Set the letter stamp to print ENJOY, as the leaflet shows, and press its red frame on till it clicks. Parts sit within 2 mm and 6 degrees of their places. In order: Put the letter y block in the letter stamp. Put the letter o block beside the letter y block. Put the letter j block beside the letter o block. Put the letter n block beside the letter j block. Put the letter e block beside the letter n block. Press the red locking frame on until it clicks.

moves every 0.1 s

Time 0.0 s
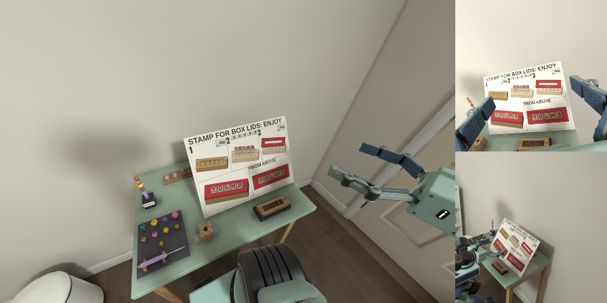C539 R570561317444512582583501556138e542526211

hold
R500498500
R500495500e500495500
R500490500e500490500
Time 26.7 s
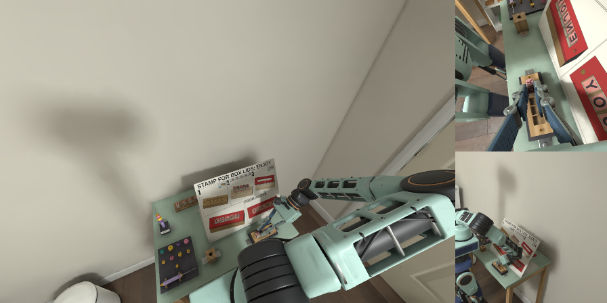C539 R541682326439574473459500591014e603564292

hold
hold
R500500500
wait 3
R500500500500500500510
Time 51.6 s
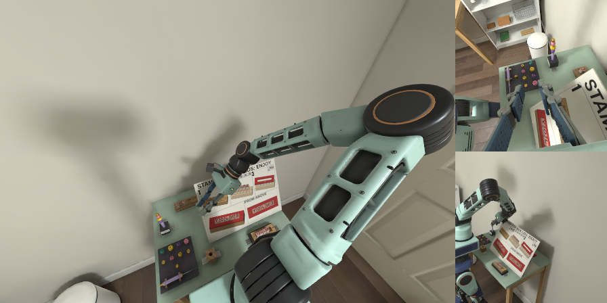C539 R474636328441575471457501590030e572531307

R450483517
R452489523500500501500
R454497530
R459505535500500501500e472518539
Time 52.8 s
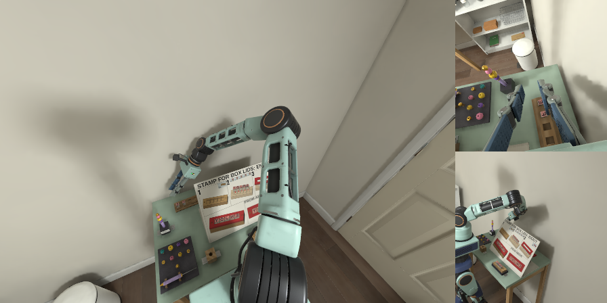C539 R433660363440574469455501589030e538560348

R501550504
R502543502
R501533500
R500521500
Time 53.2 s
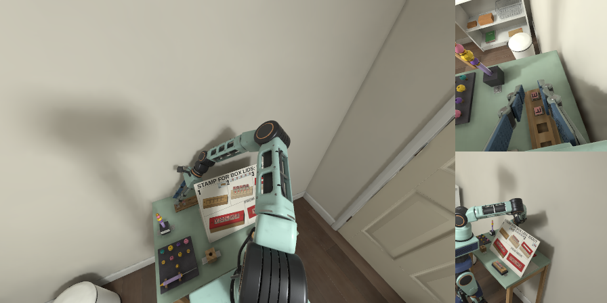C539 R433678363440574469455500589030e536573353

R501509500
hold
hold
R500500500
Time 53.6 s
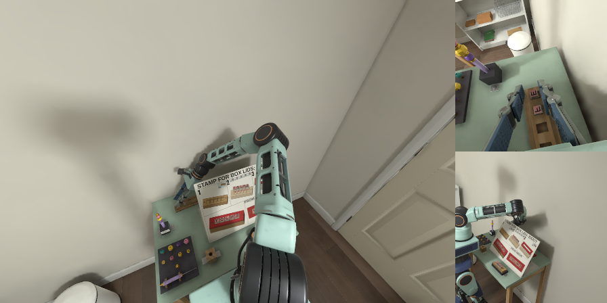C539 R433681364440574470455500589030e536574353

R500502500
R500508500
R500513500
R499514500
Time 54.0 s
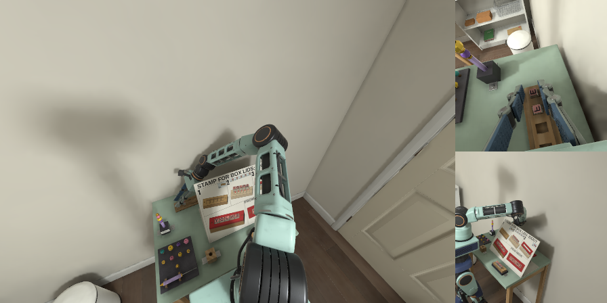C539 R433684364440574470455500589030e535577354

R500511500
R500506500
hold
hold
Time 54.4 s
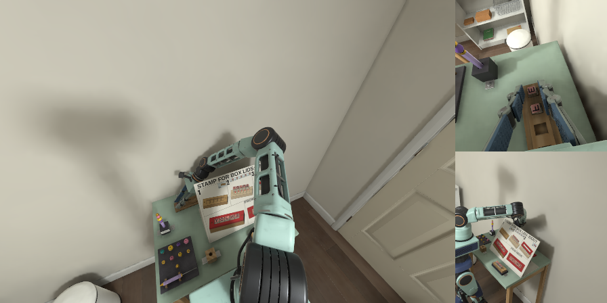C539 R433687364440574470455500589030e535579354

R500500500500500499479
hold
hold
hold
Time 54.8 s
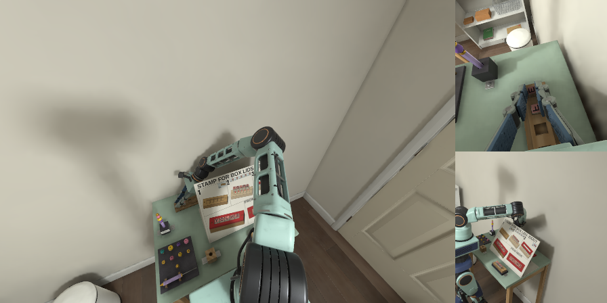C539 R433687364441575470455500589015e534579354

hold
hold
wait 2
R500491500
R500479500
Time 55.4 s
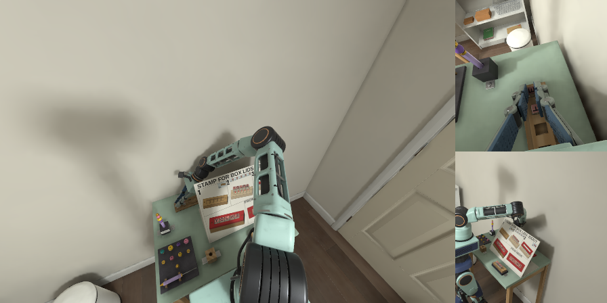C539 R433685364440575470455500589014e534578354

R500467500
R500458500
R501451499
R501448497
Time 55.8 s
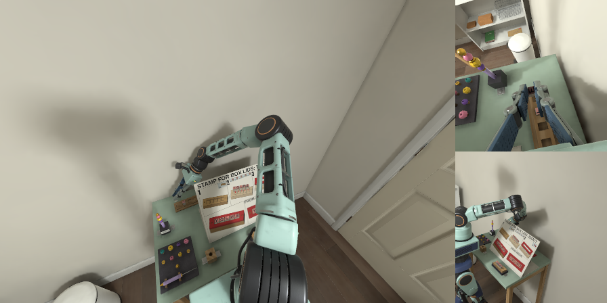C539 R433668364441575470455500589014e537564350

R503447494499500501500
R505448490
R509452483
R514456474
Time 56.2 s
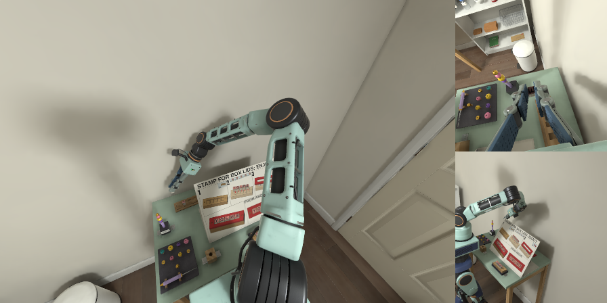C539 R435648360440575471456500590014e542549341

R520464467
R524471464
R530478462499500500500
R535485463
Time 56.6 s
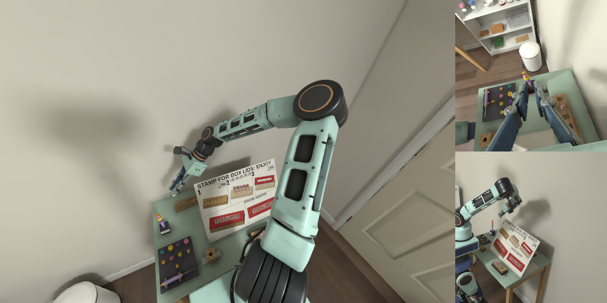C539 R446633344440575471456500590014e553534326

R540493467499500501500e535489466
R544500473e537496467
R548508480e534501470
R550514485e531504473
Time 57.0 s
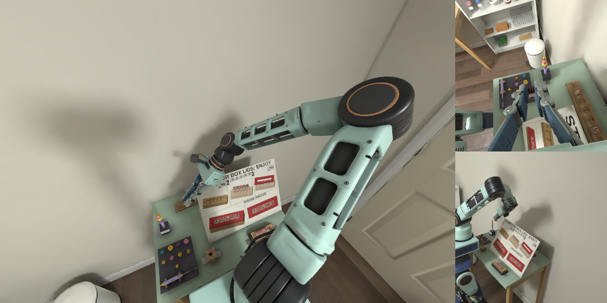C539 R465632332439574471457500590014e567531312

R551517490e530507475
R551519493500500499500e527508477
R550521495
R551522497
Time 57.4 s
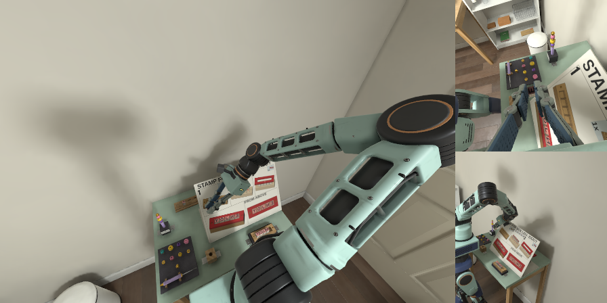C539 R487640329439574472457500590014e580535301

R551523499
R550523501500500499500
R550524502
R550524503
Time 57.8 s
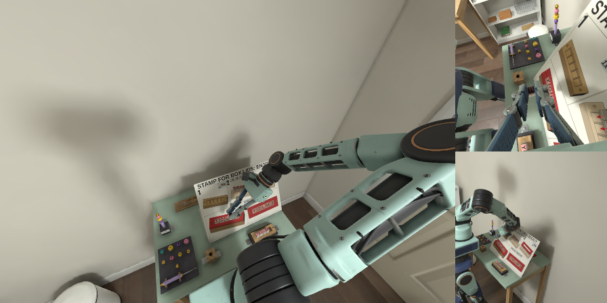C539 R508650329439574472458500591014e589541294

R550524503500500499500
R550525503
R549525503
R549525503
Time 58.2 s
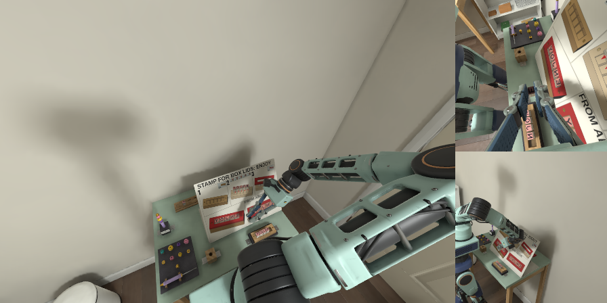C539 R529660330439574472458500591014e596549290

R548525503
R547526503500501499500
R541528503
R532528502
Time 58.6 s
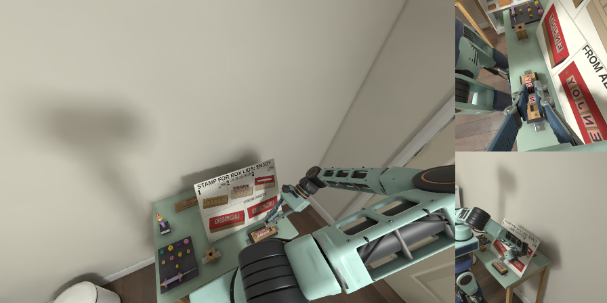C539 R547669332438574472459500591014e602559288

R516525500
R503521499
R498513500
hold
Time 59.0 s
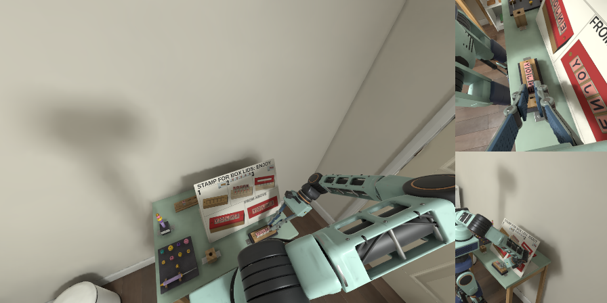C539 R553679332439574472459500591014e604566290

hold
hold
R500501500
R500503500
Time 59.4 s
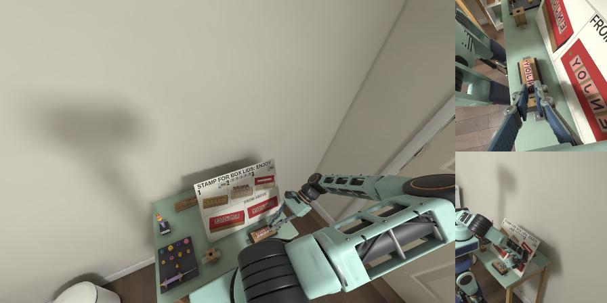C539 R553680332439574472459500591014e604566290

R500504500
R500505500
R500506500
R500506500
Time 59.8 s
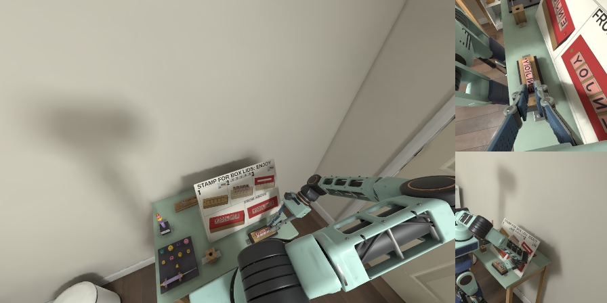C539 R553682332439574472459500591014e604567291

R500506500
R500504500
R500502500
hold
hold
R500500500
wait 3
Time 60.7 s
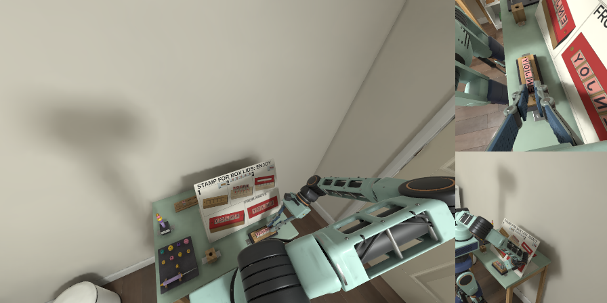C539 R553683332439574472459500591014e604568291

R500500500500500500510
R500500500500500500507
hold
hold
